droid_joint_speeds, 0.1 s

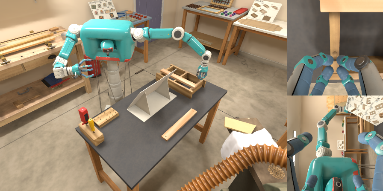R joints 50 22 -25 76 -52 81 -24, 445 -11 346, -41 91 1, -65 -29 -70, 92, tips 0 -53 123, 53 0 123, 0 53 123, -53 0 123. L joints 43 102 -119 50 -15 55 -156, 128 831 124, 0 -1 -100, 14 -99 1, 12, tips 0 13 123, 13 0 123, 0 -13 123, -13 0 123. Torso joints 496. Base. Camera 1493 502 1033, -75 -10 -65, -13 99 1

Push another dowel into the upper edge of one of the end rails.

[0.00, 0.00, 0.00, 0.00, 0.00, 0.00, 0.00, 0.27, 0.000, 0.000, 0.000, 0.000, 0.000, 0.000, 0.000, 0.000, 0.000, 0.000, 0.000, 0.000, -0.06, -0.05, 0.00, -0.06, 0.08, 0.01, -0.05, 0.98, 0.000, -0.011, 0.001, 0.000, 0.000, 0.000, 0.000, 0.016, 0.001, 0.000, 0.000, 0.000, 0.000, 0.000, 0.000, 0.00]
